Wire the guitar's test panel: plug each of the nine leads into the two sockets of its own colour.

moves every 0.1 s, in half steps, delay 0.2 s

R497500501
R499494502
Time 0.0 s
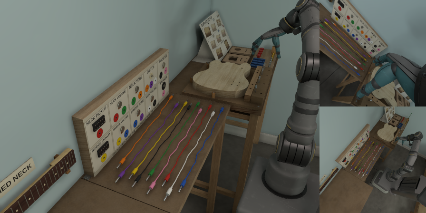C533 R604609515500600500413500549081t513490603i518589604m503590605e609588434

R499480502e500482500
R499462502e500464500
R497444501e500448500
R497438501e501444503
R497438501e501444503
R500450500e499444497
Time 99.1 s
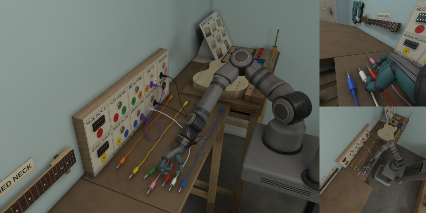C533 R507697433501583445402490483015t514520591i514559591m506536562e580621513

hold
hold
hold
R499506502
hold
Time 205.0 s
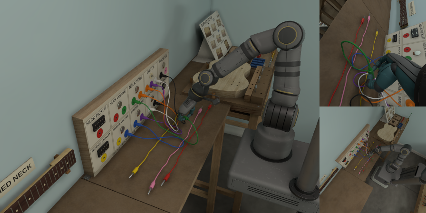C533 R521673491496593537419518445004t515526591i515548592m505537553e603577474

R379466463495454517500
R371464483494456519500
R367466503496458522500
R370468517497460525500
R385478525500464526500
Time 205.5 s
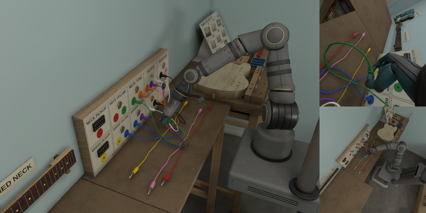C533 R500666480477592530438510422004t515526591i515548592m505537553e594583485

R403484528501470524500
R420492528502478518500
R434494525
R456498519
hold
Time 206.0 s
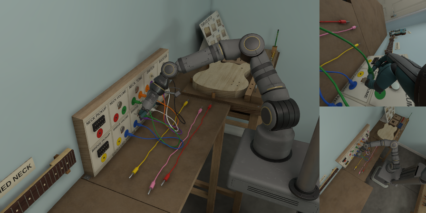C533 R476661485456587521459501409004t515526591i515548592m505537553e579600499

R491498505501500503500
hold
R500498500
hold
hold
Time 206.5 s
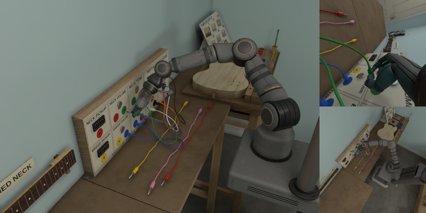C533 R471661487454586521460501408004t515526591i515548592m505537553e577601499

hold
R494496504
R489494506
R486494507
R486496507
R487498506
R489500506
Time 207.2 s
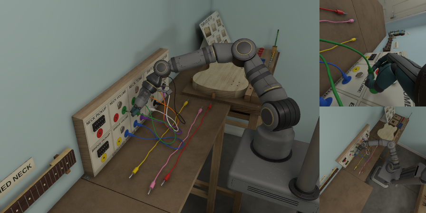C533 R470661487454586521460501408004t515526591i515548592m505537553e576602499

R489500506
R489500506
hold
hold
hold
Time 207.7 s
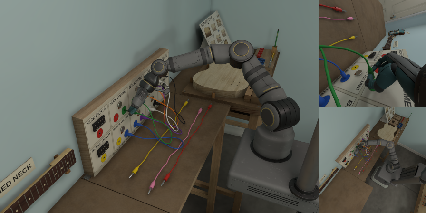C533 R467661488454586521460501408004t515526591i515548592m505537553e573604499

hold
hold
hold
hold
R497502501t502523485i505479483
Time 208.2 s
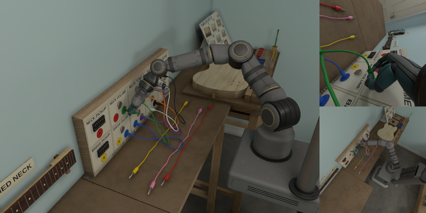C533 R467661489454586521460501408004t515526591i515548592m505537553e573604499

R495504502t502524483i505478481
R490504504t503525483i506477481
R487504506t502525483
R487502506
R487500506
R486500509499502502500
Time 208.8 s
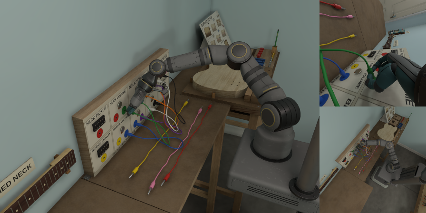C533 R466661489454586520460501408004t516526592i515547592m505537553e572605499

R483502510
R483502510
R483502510
R481502510
R481502510
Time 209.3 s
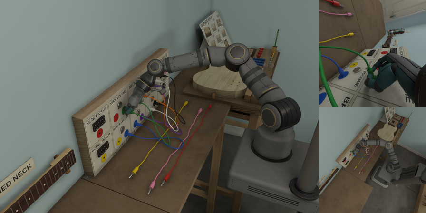C533 R463661490453586520460500408004t516526592i515547592m505537553e570606499

R480502512
R478502511
R478504513
R478504513
R480504512
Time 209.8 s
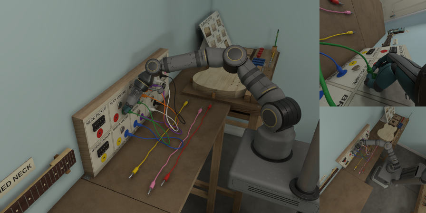C533 R461661491453586520460500408004t517526592i515547592m505537553e568608498

Rt501525482m500500499
hold
hold
hold
R494504504t499521487i504481486
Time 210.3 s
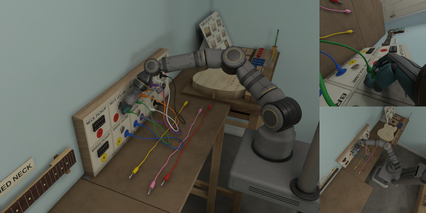C533 R460661491453586520460500408004t519526591i516547591m505537552e566609498

R502504501t499509496i501492496
Rt500499500i500500501
R502502501i500501500
R503496499t500498500i500502500
R505486498t500497500i500503500
R510474496t499494500i499506499m500500501
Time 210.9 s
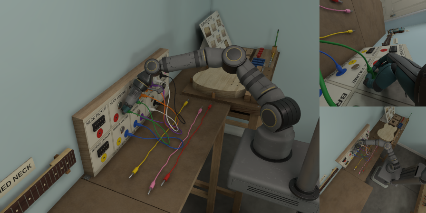C533 R461661491453586521460500408005t519525591i515548592m505537552e568608498

R516462493t497491500i498512500m500499505
R521460491498502499500t496490500i498514500m500498506
R522462487496504499500t497494500m500499506
R520470488493512495500t497498500m500500505
R516478487488520493500m500501504
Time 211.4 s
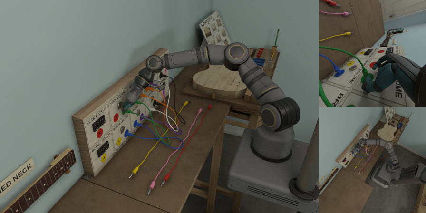C533 R463655490453586520459500409021t516515591i514561592m505536557e571603497

R515488484485528490500
R514492480479534487500
R515498474477538487500m500500501
R516504472477540487500
R515510467477542487500
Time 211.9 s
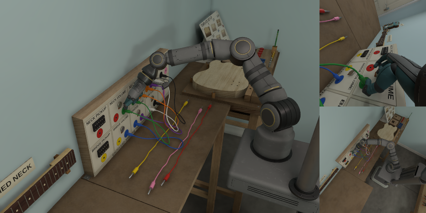C533 R467652487461590519447495415024t513514591i513565592m505537562e574598495

R514514465475542486500
R513520462475542488500
R511526461475542488500
R510530459475542488500
R508536458475542488500
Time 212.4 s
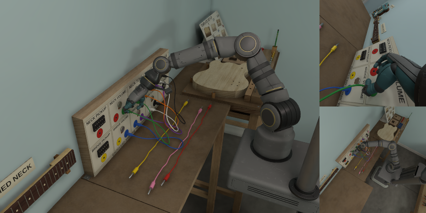C533 R470655479475596512422488438024t513514591i513565592m505536562e576591488

R506542459475540488500
R503546460474540490500
R502550462473540491500
R504552463473540491500
R508554464471540493500
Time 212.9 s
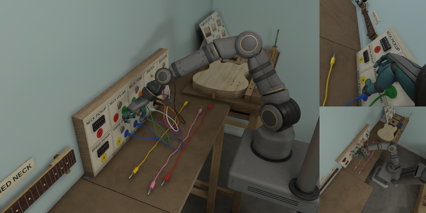C533 R472662471485599501408486463024t513514591i513565592m505536562e574588483

R511554466471540493500
R514554469470540494500
R515552474469538496500
R516550476469538496500
R515548478467538497500
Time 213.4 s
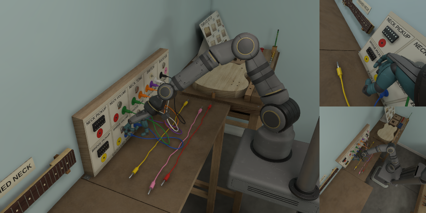C533 R473674463488598483401487496024t513514591i513565592m505536562e570588479

R514544480467538497500
R512542481467536497500
R507538483467536497500
R502536484468534498500
R500532485471530497500
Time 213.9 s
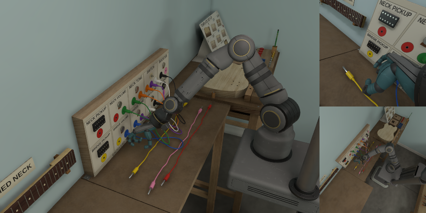C533 R476683457483592465403492525024t513514591i513565592m505536562e567592483

R499528487477524497500
R496526488481518499500
R496524488487512499500
R497518492
hold
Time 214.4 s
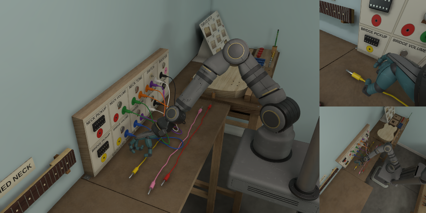C533 R476689454477585453409499542024t513514591i513565592m505536562e565597486

hold
R500500500
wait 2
R493512486500502500500t501505500i501495500
R485526473500504500500
R481542462500506500500i501495500
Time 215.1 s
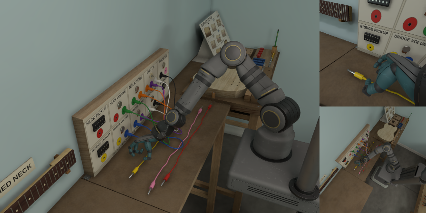C533 R475691453476584451410500545024t513514591i513565592m505536562e563599487

R482548463500506500500i500495500
R488544471i500495500
R492534482500504500500t500502500i500495500
Rt500503500i501495500
Rt500504500i501495500
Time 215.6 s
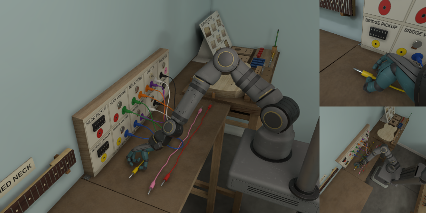C533 R472699446474584452412500548015t514519591i514556592m505536562e556606485

Rt501504500i501495500
Rt500504499i500495499
Rt500504499i500495500
Ri500495500
Rt500499500i500499500
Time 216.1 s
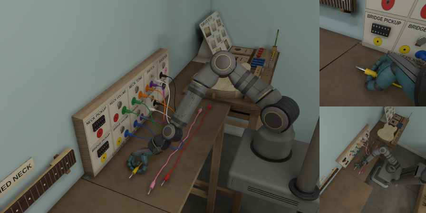C533 R471701446474584452412500548006t515524591i515550592m505536562e555607485

Rt500505497i501494496m500500499
Rt501512494i502489492m500500497
Rt502516492i503486490
Rm500500497
Rt503517491i500484490m500500497
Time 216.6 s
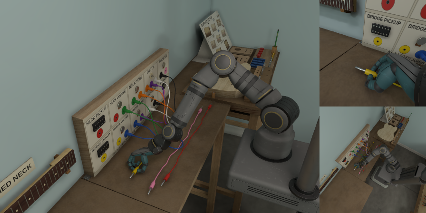C533 R471701446474584452412500548003t514526590i518547591m505536561e555607485

Rt502513494i501488493
Rt502508497i501492496m500500497
Rt501507497
Rm500500497
hold
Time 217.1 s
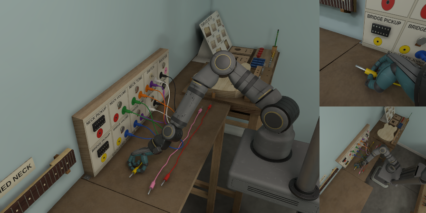C533 R471701446474584452412500548003t515526590i516547592m505537556e555607485

hold
R499478502499502502500m500501498
R499456502500504500500
R501444503500514500500e518450471
R503444503501524498500e517446457
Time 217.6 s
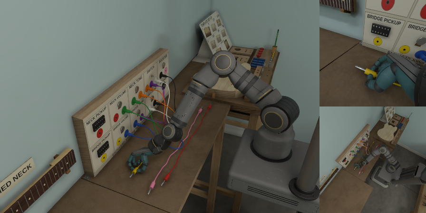C533 R471699446473584452413500549003t515526590i516547592m505537553e556605484

R505456504500536496500e511452451
R503464510500544496500e507458445
R504474512500548496500
R505482515501550496500
R505490519501550496500
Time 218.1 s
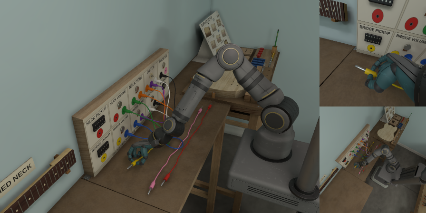C533 R471690447466584459425502566004t515526590i516547592m505538553e558595475

R506492524501550496500t502508496
R505492526500550496500
R506488528500550496500
R508482529500550496500t501508497
R509478532499550497500
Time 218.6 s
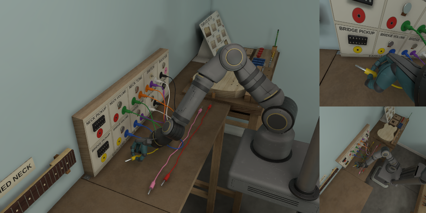C533 R472688451456585473452503588004t515526590i516547592m505538553e557594468

R511480532499550497500
R514484536499550497500
R516494536499548497500
R518504537497548497500
R517516539497550497500
